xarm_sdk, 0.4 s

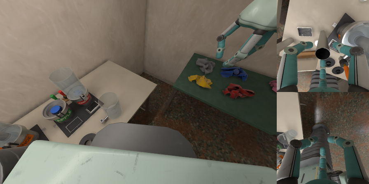R 383 -251 1353, 0 0 -100, -81 -58 0, 32, tips 0 -24 147, 21 12 146, -21 12 146. L -30 749 1036, 0 0 -100, 85 52 0, 62, tips 0 39 146, 34 -19 146, -34 -20 147. Base. Camera 95 9 1528, 59 6 -81, 10 -100 0
right.set_servo_cartesian([382.7, -250.8, 1352.6, -179.9, 0.0, -54.6])
right.set_gripper_position(191)
right.move_thumb(0.0, -24.5, 146.7)
right.move_index(20.5, 11.9, 146.4)
right.move_middle(-20.6, 11.9, 146.3)
left.set_servo_cartesian([-30.2, 749.0, 1036.1, -180.0, -0.1, 121.3])
left.set_gripper_position(371)
left.move_thumb(0.0, 38.8, 146.4)
left.move_index(33.9, -19.5, 146.4)
left.move_middle(-33.8, -19.6, 146.6)
base.move(0.0, 0.0, 0.0)

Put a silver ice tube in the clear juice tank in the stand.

right.set_servo_cartesian([382.7, -250.3, 1352.8, -179.9, 0.1, -54.6])
right.move_index(20.8, 12.0, 146.5)
right.move_middle(-20.0, 12.8, 145.8)
left.set_servo_cartesian([-30.3, 749.2, 1036.2, -180.0, -0.2, 121.3])
left.set_gripper_position(306)
left.move_thumb(0.0, 32.6, 146.4)
left.move_index(29.9, -17.5, 146.4)
left.move_middle(-29.8, -16.6, 146.6)
base.move(0.0, -0.1, 0.0)
